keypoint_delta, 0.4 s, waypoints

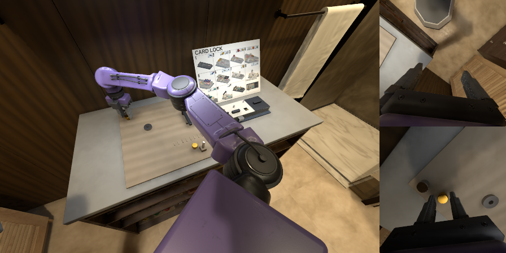R -325 509 515, 0 100 0, 99 0 -14, 35. L -400 321 -14, 0 100 0, -60 0 -80, 94. Base. Head -53 49. Camera 550, 0 76 65, 100 0 0

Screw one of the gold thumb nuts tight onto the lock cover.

R500509500499500501499500501 L500500500 B500500500
